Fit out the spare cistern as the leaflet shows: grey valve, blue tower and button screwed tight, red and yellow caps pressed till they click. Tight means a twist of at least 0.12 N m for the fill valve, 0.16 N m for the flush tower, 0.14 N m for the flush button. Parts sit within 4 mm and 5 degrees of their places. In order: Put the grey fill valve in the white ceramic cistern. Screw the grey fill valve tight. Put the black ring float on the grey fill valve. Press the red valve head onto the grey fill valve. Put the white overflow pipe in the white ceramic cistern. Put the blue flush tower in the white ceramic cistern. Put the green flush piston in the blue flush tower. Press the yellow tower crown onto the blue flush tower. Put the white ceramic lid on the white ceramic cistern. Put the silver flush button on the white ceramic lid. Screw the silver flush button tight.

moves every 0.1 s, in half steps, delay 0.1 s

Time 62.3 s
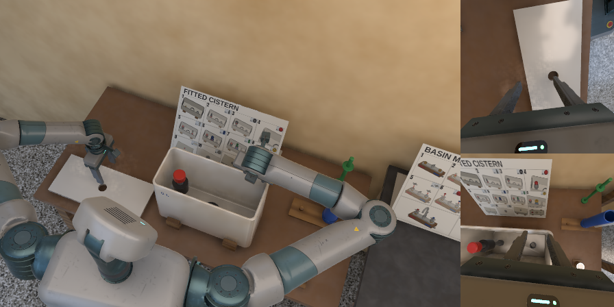C559 R534833434508593536589510455053e603782369 L396897468500600500465500406085e329790432

R657502480503552503500
R657506480505552504500
R655510480505552504500
R655514480507552504500
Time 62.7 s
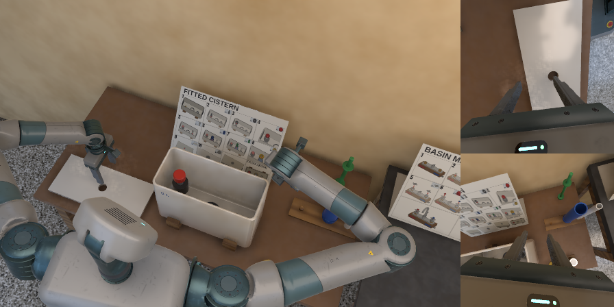C559 R558833431515593534573513432053e610780351 L396897468500600500465500406085e329791432

R655518480507552504500
R654522479507552504500
R650526478504550501500
R643528479498550499500e505494462
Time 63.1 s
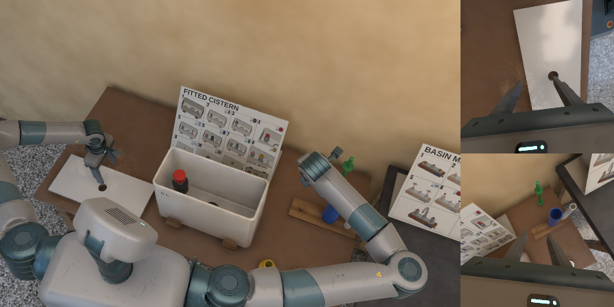C559 R583836429522592532551517415053e613780336 L396897468500600500465500406085e329791432

R633530478491548495500
R623534477484546491500
R609546477479544488500
R591556480477542487500
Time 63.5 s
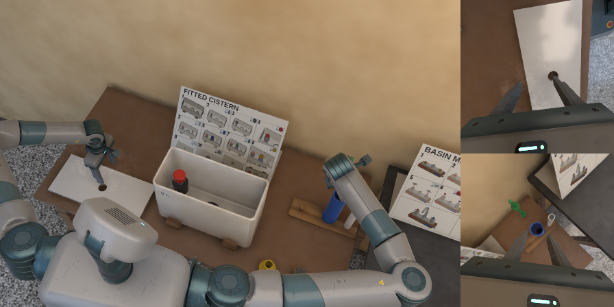C559 R604841426530593522527514405053e614779331 L396897468500600500465500406085e329790432

R567558484480538490500
R543552487484530491500
R523532492
R507516496
